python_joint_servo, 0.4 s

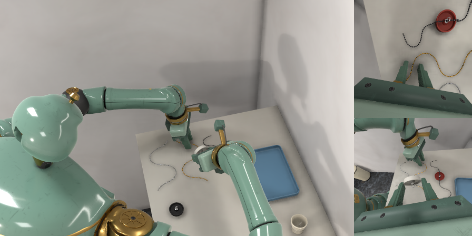R joints 78 75 -63 125 121 -62 -1, 472 -204 962, 28 67 -69, 89 -45 -8, 44. L joints 87 -2 -81 60 100 -94 25, 584 -72 814, 9 -18 -98, -90 -44 0, 26. Torso joints 232. Camera -287 -709 2184, 52 40 -76, 55 -83 -7
right.servo_j([1.362, 1.309, -1.094, 2.179, 2.107, -1.083, -0.019])
right.gripper.move(0.044)
left.servo_j([1.511, -0.031, -1.409, 1.050, 1.742, -1.635, 0.437])
left.gripper.move(0.026)
torso.move(0.232)

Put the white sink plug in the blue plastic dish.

right.gripper.move(0.035)
left.servo_j([1.511, -0.034, -1.408, 1.044, 1.743, -1.636, 0.434])
left.gripper.move(0.000)
